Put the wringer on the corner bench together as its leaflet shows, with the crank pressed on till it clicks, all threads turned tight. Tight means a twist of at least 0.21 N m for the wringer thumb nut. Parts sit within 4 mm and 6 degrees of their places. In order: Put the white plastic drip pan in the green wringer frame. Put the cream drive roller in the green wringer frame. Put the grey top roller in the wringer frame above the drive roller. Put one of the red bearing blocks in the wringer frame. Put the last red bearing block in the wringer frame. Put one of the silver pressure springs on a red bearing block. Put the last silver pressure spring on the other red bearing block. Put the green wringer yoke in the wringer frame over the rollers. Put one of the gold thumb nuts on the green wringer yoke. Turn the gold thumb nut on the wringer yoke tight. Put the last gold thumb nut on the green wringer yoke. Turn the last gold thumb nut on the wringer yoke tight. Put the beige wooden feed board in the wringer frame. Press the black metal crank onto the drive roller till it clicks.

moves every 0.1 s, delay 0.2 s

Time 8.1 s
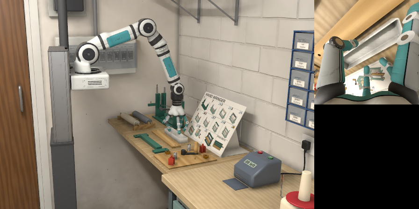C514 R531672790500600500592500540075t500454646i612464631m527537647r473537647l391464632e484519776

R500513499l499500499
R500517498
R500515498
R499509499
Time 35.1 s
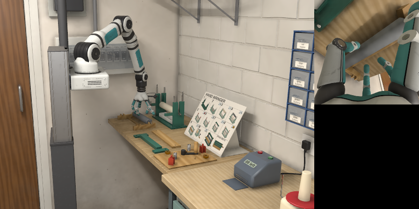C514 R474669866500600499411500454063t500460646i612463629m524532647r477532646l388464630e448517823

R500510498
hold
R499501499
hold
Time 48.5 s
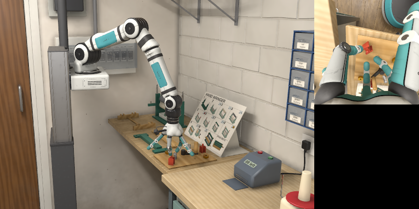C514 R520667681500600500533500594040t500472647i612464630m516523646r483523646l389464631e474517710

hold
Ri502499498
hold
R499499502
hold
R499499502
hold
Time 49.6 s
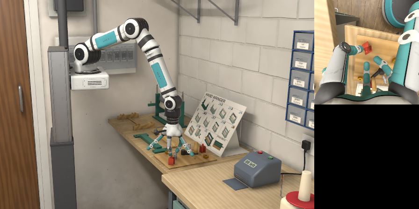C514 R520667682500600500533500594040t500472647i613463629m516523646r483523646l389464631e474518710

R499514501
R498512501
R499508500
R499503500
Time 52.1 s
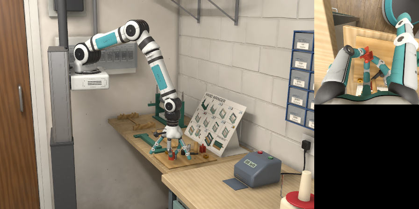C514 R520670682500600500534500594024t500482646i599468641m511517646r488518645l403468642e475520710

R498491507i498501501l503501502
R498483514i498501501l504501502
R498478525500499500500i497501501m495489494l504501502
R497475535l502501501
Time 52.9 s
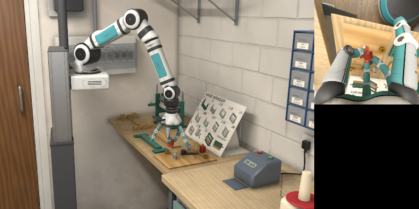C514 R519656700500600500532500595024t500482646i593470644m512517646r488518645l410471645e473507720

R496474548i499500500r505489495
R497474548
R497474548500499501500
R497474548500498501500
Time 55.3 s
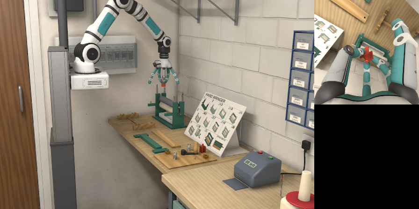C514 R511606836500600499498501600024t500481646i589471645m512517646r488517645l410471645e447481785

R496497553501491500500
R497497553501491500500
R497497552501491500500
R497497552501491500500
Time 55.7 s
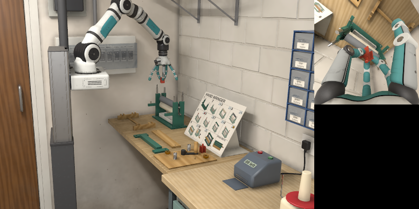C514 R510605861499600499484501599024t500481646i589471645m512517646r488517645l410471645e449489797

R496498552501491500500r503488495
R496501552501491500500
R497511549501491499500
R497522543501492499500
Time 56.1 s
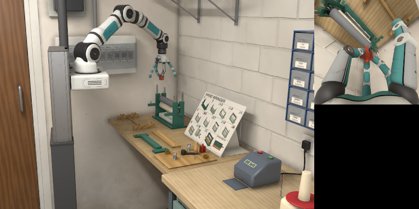C514 R508605885499600499470501596024t500481646i589471645m512517646r488517646l410471645e450501809

R498533529501495500500
R498539515501497500500
R499537504
R499531499
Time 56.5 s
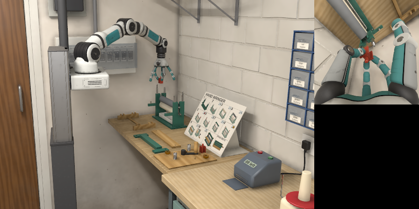C514 R508617902499600499461501592024t500481646i589471645m512517646r487517646l410471645e452520821

R500524498
R500517498
R499508498
hold
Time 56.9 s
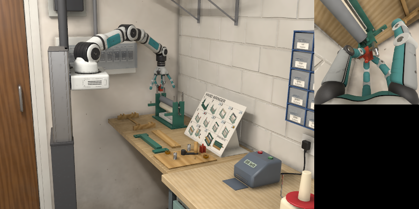C514 R508630903499600499460500592024t500481646i589471645m512517646r487517646l410471645e454529824

hold
R499499498
hold
hold
R499498498
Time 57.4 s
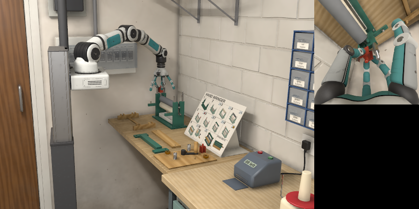C514 R508632903500600500460500592024t500481646i589471645m512517646r487517646l410471645e454530824

R499498496
hold
hold
hold
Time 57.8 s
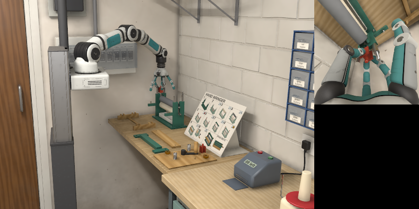C514 R508632902499600500460500592024t500481646i589471645m512517646r487517646l410471645e454530824

R500499499
R500500499500499500500
R500502499
R499503499
R499505498
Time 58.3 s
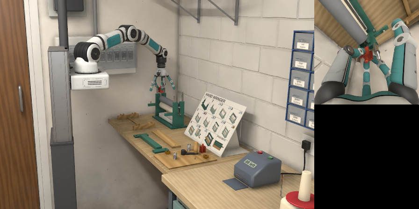C514 R508632902499600500460500592024t500481646i589471645m512517646r487517646l410471645e454530824

R499508498
R499510498
R499510499
R499509499
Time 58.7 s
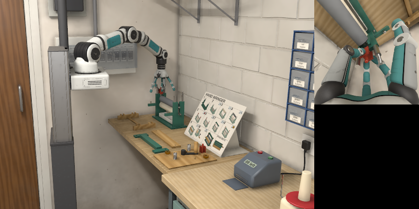C514 R508635902499600499460500591024t500481646i589471645m512517646r487517646l410471645e455532824

R499507498
R499505498
R499504498
hold
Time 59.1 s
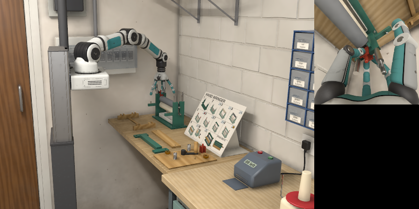C514 R508639902499600500460500591024t500481646i589471645m512517646r487517646l410471645e455535825

hold
Rt500511494m497491496r503491495
Rt500504498m499497499r501497499
Rt500499500m501500500r500501500
Rm501501500
Rt500499500r499501500
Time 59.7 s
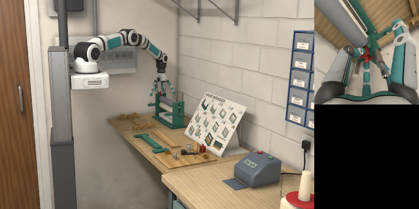C514 R508641902499600500460500591025t500481646i589471645m512517646r487517646l410471645e455536825

Rm501501500
Rt500497500m502502500r497502500
Rt500496500m503503500r496503500
Rr497503500
Rt500497500i509497495r499502500l491497495
R499497499t500498500i513496492r501500500l487496492
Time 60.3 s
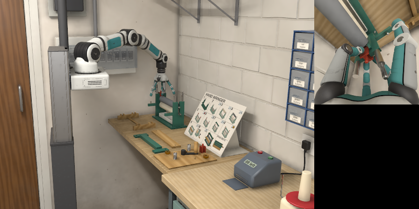C514 R508641902499600500460500591034t500476647i589471645m515520646r484521646l410471645e455536825

R499488498t500498500i513496492l485495491
R499476498t500498500i512496492m501501501r500501501l487496491
R500464496500501500500i509497494l489496491
R501455491500504500500i508498494m501501500l494498495
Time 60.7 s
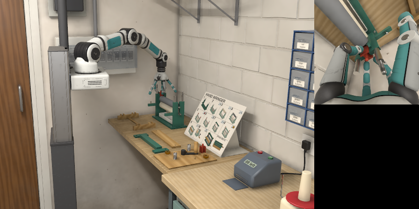C514 R508638902499600500460500591037t500474647i601467638m516522646r484521646l397466637e455535825

R505449480500510500500i506498495
R509448468500516500500l496499496
R512461456500522500500
R514477447500526501500
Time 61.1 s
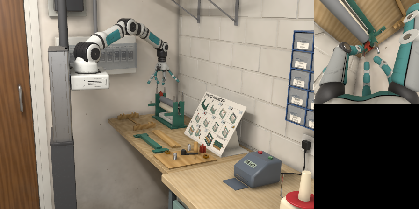C514 R510618896500600500470500595039t500472647i611464631m516522646r484523647l389464631e454520820

R515491444499528501500
R516499445499528500500
R516503445499528500500
R515504445500528500500
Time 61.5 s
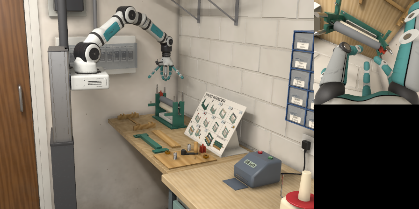C514 R517610874499600500510500600039t500472647i612463630m517523646r484523647l388464629e454502808

R515504446500528500500
R515504446499528500500
R514505448499528500500
R513506451500528500500
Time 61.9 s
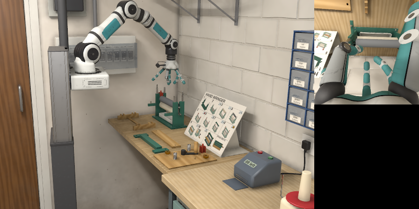C514 R524612850499600501551500586040t500472647i612463630m517523646r484523647l388464629e457495796

R513507453500528500500
R513508454499527500500
R512508455499527500500
R512508457500528500500
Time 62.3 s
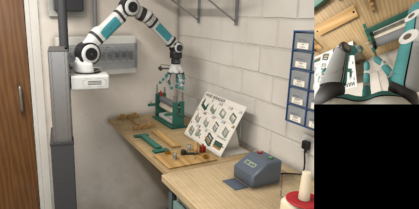C514 R531615828499600501583500556040t500472647i612463630m517523646r484523647l388464629e460492787

R512509459500528499500
R511510459500528499500
R510510461500528500500
R509510465499526500500
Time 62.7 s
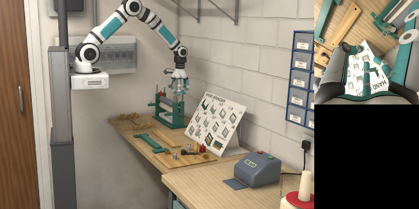C514 R537620810500600501599500516040t500472647i612463630m517523646r484523647l388464629e464492779

R505506478499516500500
hold
R499499499
hold
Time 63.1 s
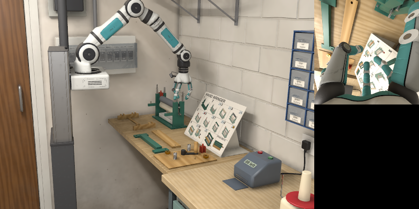C514 R540623798500600501599501485040t500472647i612463630m517523646r484523647l388464629e467493774

hold
hold
R503505484500512500500
R508510469500524500500
R510513464501528500500
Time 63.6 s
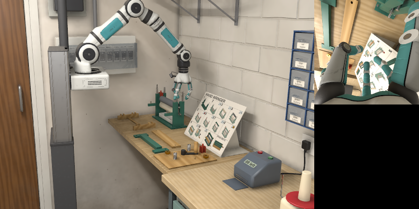C514 R540623798500600500599500485040t500472647i612463630m517523646r484523647l388464629e467493774

R509513466500528500500
R508513468500528500500
R508513470500528499500
R508514469500528499500
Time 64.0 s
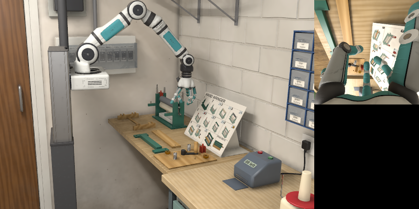C514 R544629784499600501585501448040t500472647i612463630m517523646r484523647l388464629e472496768

R508514469500528500500
R508514469499528500500
R509513470499528500500
R508513470500528500500
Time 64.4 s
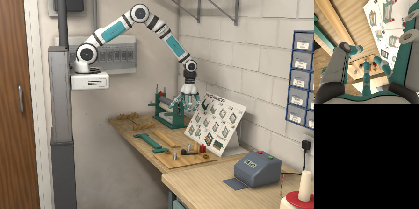C514 R548636771500600501555501416040t500472647i612463630m517523646r484523647l388464629e477501762

R507514469500528499500
R508514469500528499500
R508514470500527500500
R508514470499527500500
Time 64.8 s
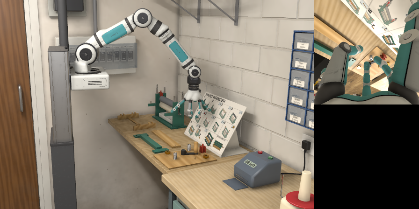C514 R553642758500600501513501401040t500472647i612463630m517523646r484523647l388464629e481507755

R508513470499528500500
R508513470500528500500
R508514470500528499500
R507514471499527499500
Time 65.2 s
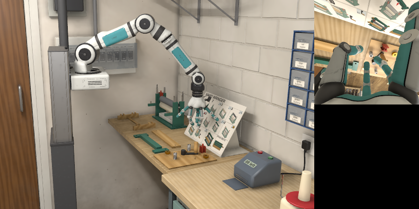C514 R557649744500600500471500404040t500472647i612463630m517523646r484523647l388464629e485514749

R507512473499525500500
R507512476500523500500
R505513479500520499500
R504516483500516499500
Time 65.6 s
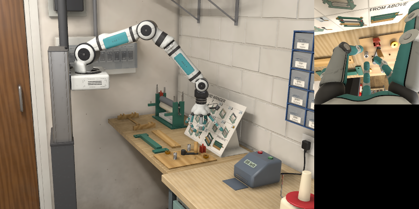C514 R561655731499600500434500425040t500472647i612463630m517523646r484523647l388464629e488522742

R503518487500513500500
R501518492499508500500
R500515496499503499500
R500508499
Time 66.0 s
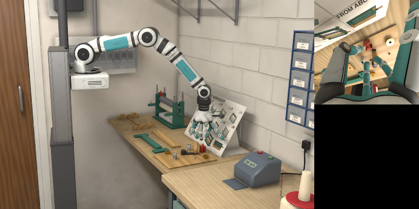C514 R563663724499600501417500445040t500472647i612463630m517523646r484523647l388464629e490531737

hold
hold
hold
hold
R499499501
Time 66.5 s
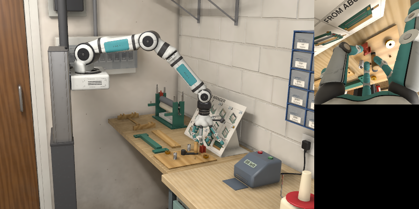C514 R564667722500600500415500447040t500472647i612463630m517523646r484523647l388464629e490534737

R498499502
R498499502
hold
hold
R499505500
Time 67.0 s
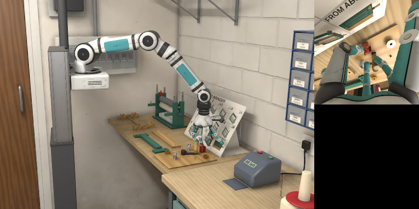C514 R563667723500600500415500447040t500472647i612463630m517523646r484523647l388464629e490534737

R498512500
R498515500
R499514500
R499511500
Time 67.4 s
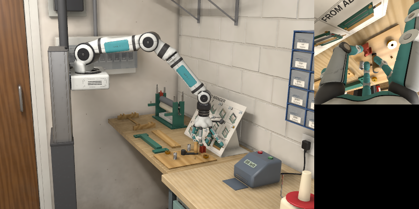C514 R563670723500600500415500447040t500472647i612463630m517523646r484523647l388464629e491536737

R499508500
hold
R499500500
Rt500502500m499499500r501498500
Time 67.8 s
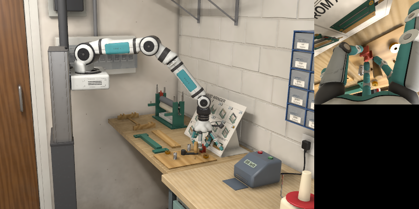C514 R563675723500600500415500447040t500472647i612463630m517523646r484523647l388464629e492541737

Rt500505500m497497500r503495500
Rt500505500
Rt500505500m497496500r503495500
Rt500505500m498496500r504495499
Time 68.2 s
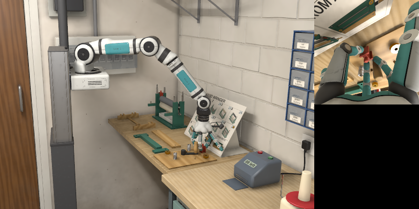C514 R563676723500600500415500447034t500475647i612463630m515521646r485520647l388464629e492541737

Rt500505500m498496500r504495500
Rt500501500m500499500r501499500
Rt500506496i499501501m497496497r503495497l501500502
Rt500512493i496502504m494492495r506491494l505501504
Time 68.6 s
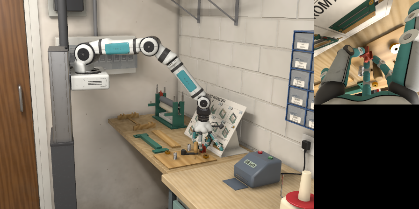C514 R563676723500600500415500447026t500479648i612463630m513518647r488517648l388464629e492541737

Rt500516491i494502505m492489493r508488492l506502505
R499498500i494502505l508503507
R499493500i494502505l505502504
R499487500i494502505m496491495r505488493l503501502
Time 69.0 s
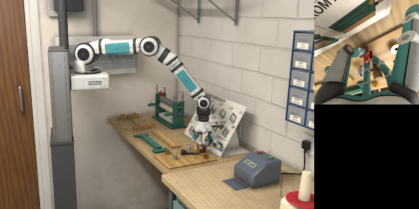C514 R563676723500600500415500447023t500481646i608465634m511517645r490516646l395466636e492541737

R499484500i494502504l502501501
R498486500i494502504
R499491500
Ri495501503m497491496r504488494l497499498
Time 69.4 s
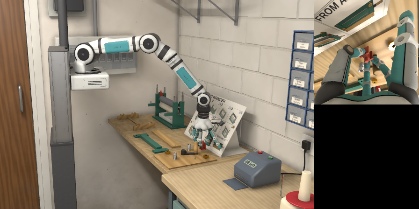C514 R563671723500600500415500447022t500480646i601467639m510517645r490516646l403469642e491537737

hold
hold
R498490506500498500500i497501502m497490496r504487494
R496482514500495500500
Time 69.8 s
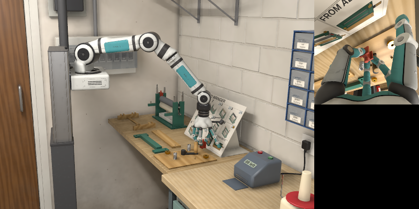C514 R563670723500600500415500447023t500480646i596469642m511517645r490516646l403469642e491536737

R494476525500491500500
R491475534500487500500
R490474542500485500500
R488474546500484501500i501500499m498490495r503486493
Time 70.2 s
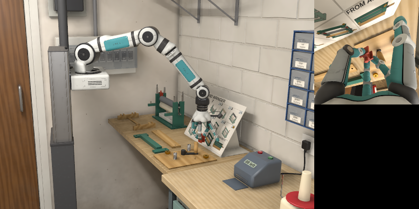C514 R561662731500600500421500438023t500480646i594469644m511517646r490516646l402469642e490529740

R488473547501483501500
R488473547501482501500
R489474547501482500500i498501501m499490496
R489474547501483500500
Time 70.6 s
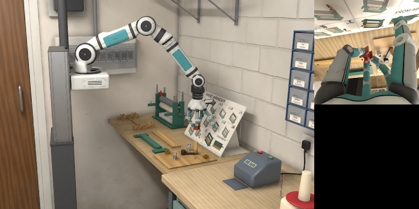C514 R556650752500600500439500420022t500480646i594469643m510516645r489515646l402469642e486516751

R488473547501483501500
R488473546500483501500
R488474546500483500500
R489474547501482500500
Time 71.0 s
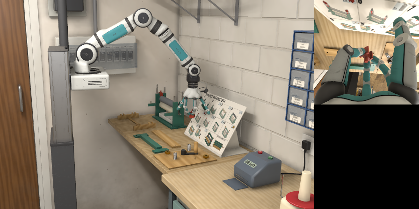C514 R551639773500600500463500407023t500480646i592470644m511516645r489515646l402469642e480506762

R488474546501482501500
R489474546501483501500i498500500m499490496r502486493
R489473546501483501500
R489473546501483500500
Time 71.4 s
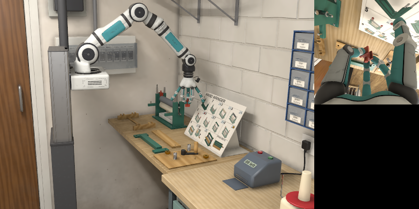C514 R546628794499600500490500400023t500480646i592470644m511516645r489515646l402469642e473499771

R488474546501483500500i499501501m500489496r502486493
R488476546500482501500
R489482547500482501500
R489492547501483500500
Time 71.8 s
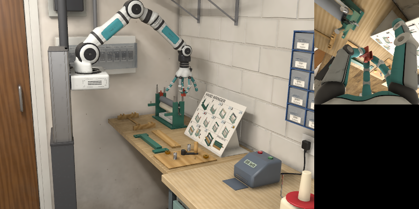C514 R541616815499600501517501401022t500480646i590471645m511516645r489515646l402469642e467494780

R490511539501485500500
R492527527501489500500
R496533514501494500500
R498531505
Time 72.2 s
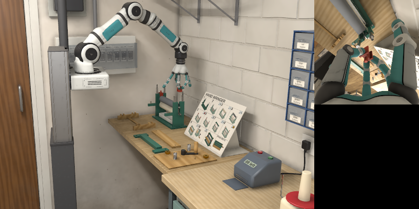C514 R537617835498600500541501409022t500480646i589471645m511516645r489515646l402469642e465497789

R498524501501499500500t500516491m500490496r501486493
R498517499
R499508498
hold
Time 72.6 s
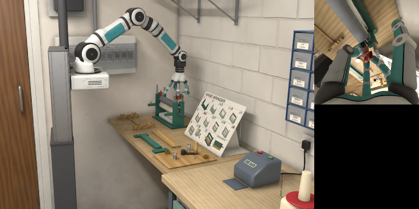C514 R536630838498600501544502410022t500480646i589471645m511516645r489515646l402469642e468505793

hold
hold
R499499499m501490496r500486494
hold
R499499498
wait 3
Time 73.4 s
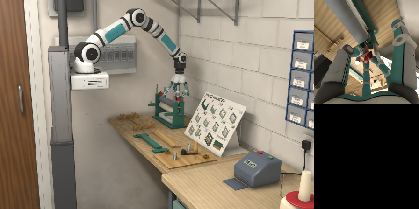C514 R536632838498600501544502410023t500480646i589471645m511516645r489514646l402469642e469506794

R500499498501499499500
R500500497502498499500m502490497r500486494
R500501497501498499500
R500503498
R499506499
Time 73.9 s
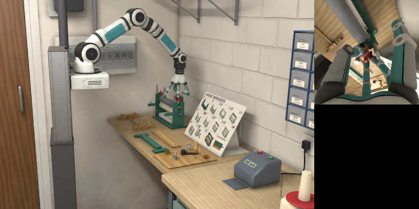C514 R536632837499600502546503411023t500480646i589471645m511516645r489514646l402469642e469505793

R499508499
R499510499
R499510498
R499509498
